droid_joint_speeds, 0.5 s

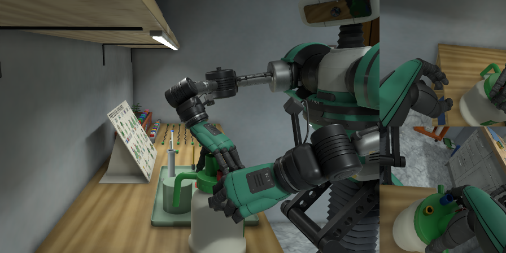R joints 87 9 -85 73 115 -81 -74, 416 96 189, 1 -3 -100, -70 71 -3, 96, tips 14 -11 123, 22 106 124, 4 105 125, -13 102 121, -28 101 104. L joints 25 101 -41 116 143 -25 -1, 434 282 212, -4 -72 -69, -100 -1 7, 27, tips 15 -26 124, 24 -68 125, 6 -68 125, -10 -41 66, -21 -39 60. Torso joints 283. Base. Camera 622 860 474, -17 -96 -20, -98 17 1

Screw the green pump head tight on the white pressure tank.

[0.11, 0.47, -0.17, 0.84, -0.70, 0.90, 1.89, 0.10, 0.000, 0.000, 0.000, 0.000, 0.000, 0.000, 0.000, 0.000, 0.000, 0.002, -0.009, 0.002, 0.000, 0.000, 0.000, 0.00, 0.00, 0.00, -0.01, 0.00, 0.00, 0.00, 0.72, 0.000, 0.000, 0.000, 0.000, 0.000, 0.000, 0.000, 0.000, 0.000, 0.000, 0.000, 0.000, 0.000, 0.000, 0.000, 0.000, 0.000, 0.000, 0.000]
